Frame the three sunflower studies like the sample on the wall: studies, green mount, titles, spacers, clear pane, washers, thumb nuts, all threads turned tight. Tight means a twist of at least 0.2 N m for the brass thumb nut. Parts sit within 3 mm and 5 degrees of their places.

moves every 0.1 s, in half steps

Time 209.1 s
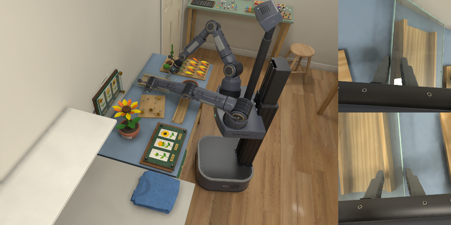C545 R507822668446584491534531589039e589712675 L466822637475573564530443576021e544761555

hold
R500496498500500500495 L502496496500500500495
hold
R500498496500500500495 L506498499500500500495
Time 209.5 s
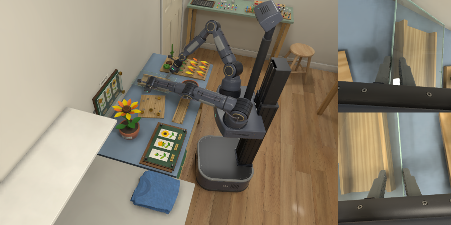C545 R507822668447584491534531589031e589712674 L466822637475573564530443576016e544761555

hold
R501498494500500500495
hold
hold
R499498496502498502500
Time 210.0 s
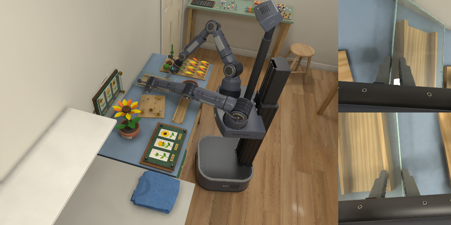C545 R508822668447584491535531588028e589712674 L466822637475573564530443577015e543761555

R499498496502498502505
hold
hold
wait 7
R499498494502500500505
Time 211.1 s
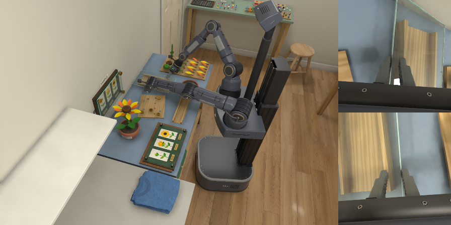C545 R508822668446584491535531588027e589712675 L466822637474573564529443577015e543761555

hold
hold
R499498496
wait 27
R499498496500498500523 L506496501500500500517
